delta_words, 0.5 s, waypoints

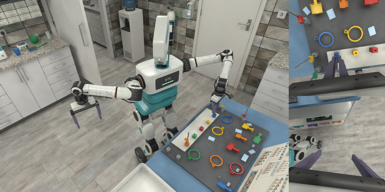R -378 845 786, 0 100 0, -87 0 -50, 128. L 474 1000 994, 0 100 0, -70 0 -71, 13. Base. Camera 1079, -3 64 77, 100 5 0

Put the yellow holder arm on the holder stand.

R right 0 L left 2 up 1 away 2 tipaway 0 open 23 B500500500
